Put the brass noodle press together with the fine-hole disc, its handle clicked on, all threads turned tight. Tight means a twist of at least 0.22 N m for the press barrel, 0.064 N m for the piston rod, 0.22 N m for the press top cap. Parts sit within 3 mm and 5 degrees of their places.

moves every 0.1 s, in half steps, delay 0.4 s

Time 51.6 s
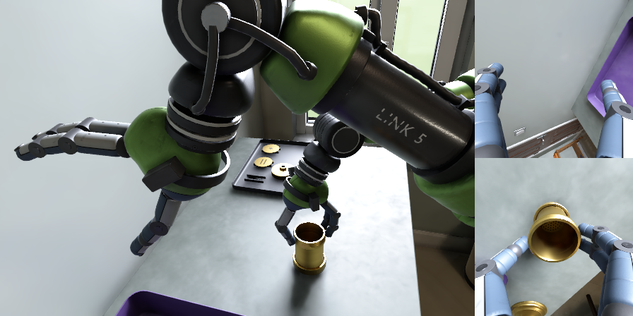C531 R524630376506600501596494527064t500459645i512540647m488540647e622555390 L458551316412546514545589492126t500575645i512426647m488426647e574552297

R500496500495358503500
R500498500496348501500
R498496500496344501500
R500496498498344500500
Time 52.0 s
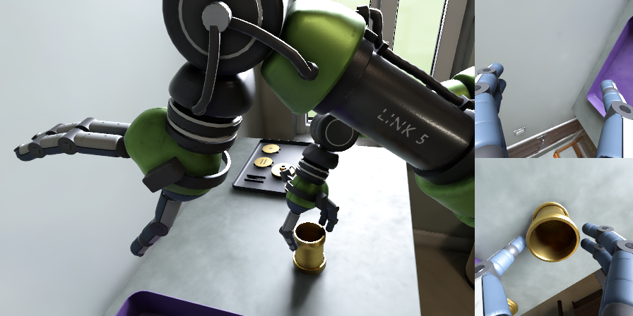C531 R525630376505600504580493560076t500453645i512546647m488545647e621555391 L458550315412546514545589492126t500575645i512426647m488426647e574552297

R502496498498344500500
R504496499498352498500
R504496499498366498500
R504496499498402498500
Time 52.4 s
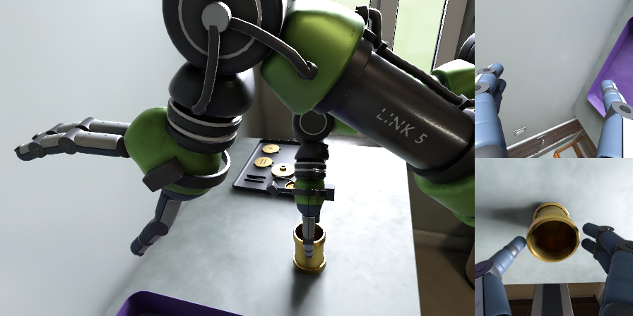C531 R525630376501600505512495599076t500452646i512546647m488546647e610551393 L458550316412546514545589492126t500575645i512426647m488426647e574552297

R504496499498442498500
hold
hold
hold
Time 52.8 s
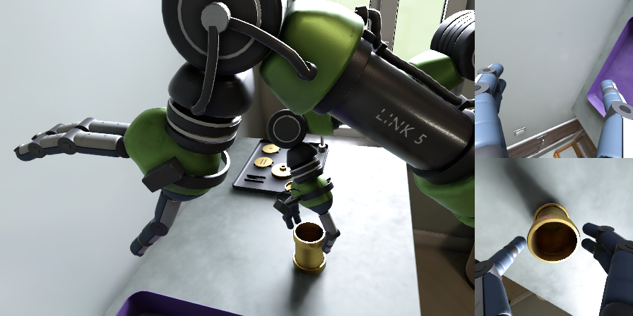C531 R524630376497600504435495576076t500453646i512546647m488546647e596543391 L458551316412546514545589492126t500575645i512426647m488426647e574552297

hold
R504498503t500505500i500495500m500495500
R503498505
Rt500505500i500495500m500495500
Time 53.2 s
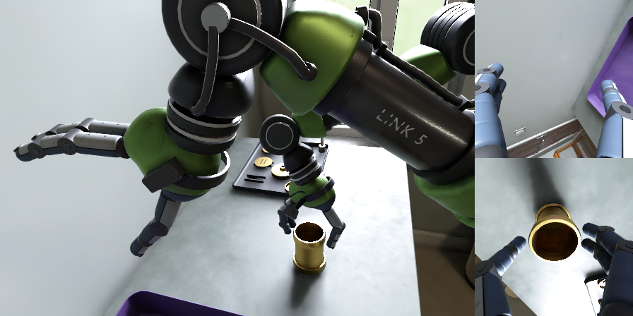C531 R525630376497600502418496558076t500453646i512546647m488546647e592540390 L458551316412546514545589492126t500575645i512426647m488426647e574552297

Rt500505500i500495500m500495500
Rt500505500i500495500m500495500
Rt500505500i500495500m500495500
Rt500501500i500499500m500499500
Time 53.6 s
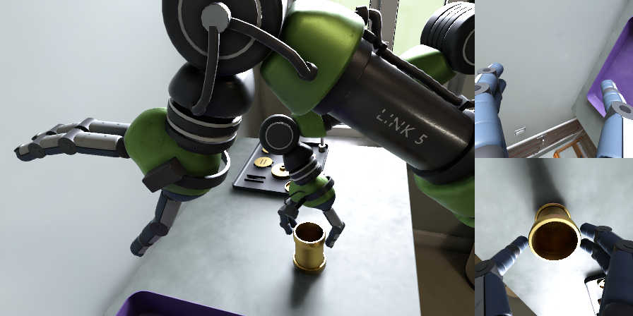C531 R525629376497600502418496558069t500456646i512542647m488542647e592540390 L458551316412546514545589492126t500575645i512426647m488426647e574552297

Rt500513498i500490499m500490499
R502498500500500502500t500526493i500480496m500480496
R504500501502500502500t500536488i500472493m500472493
R502502500501506504500
R502504500501514504500t500535489i500471493m500471493
R502508500502532502500
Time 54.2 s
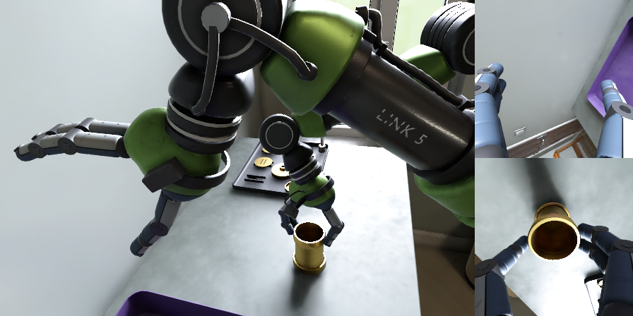C531 R525630376497600502418496558061t500460645i512539647m488538647e592540390 L458551316412546514545589492126t500575645i512426647m488426647e574552297

R502512500502548502500
R500514500502570500500
R500518502500590500500
R500518502500612500500
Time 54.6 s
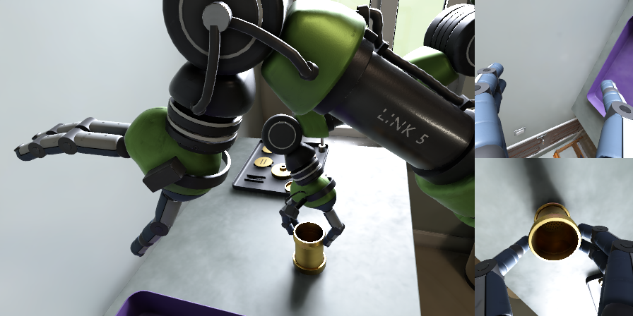C531 R525630376496600503421495561059t500462645i512538646m488538646e593541390 L458550316412546514545589492126t500575645i512426647m488426647e574552297

R500518502500628502500
R500516502500640502500
R499516504500646502500
R501516504500650500500
